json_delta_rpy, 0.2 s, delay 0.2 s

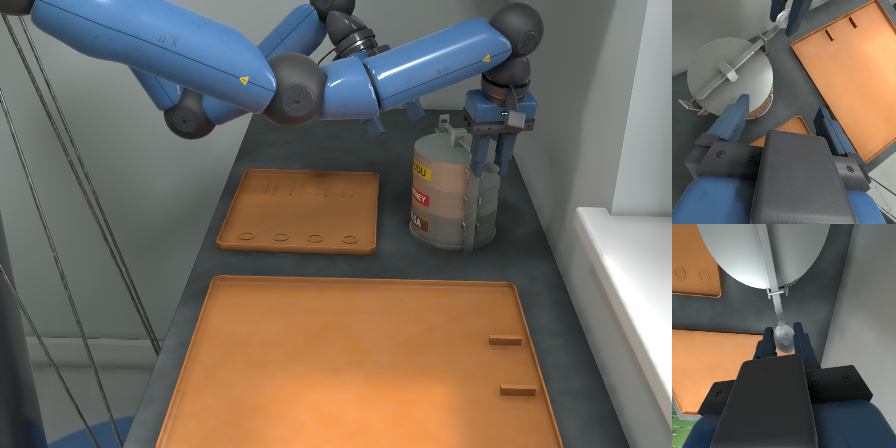R 708 -103 1001, -2 21 -98, 100 8 0, 28. L 585 16 1036, 41 -49 -77, -77 -64 0, 94. Base. Camera 324 -1234 1494, 12 88 -45, 99 -13 0

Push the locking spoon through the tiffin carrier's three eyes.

{"right": {"position": {"x": -0.8, "y": 9.5, "z": -0.2}, "grip": 0.00}}
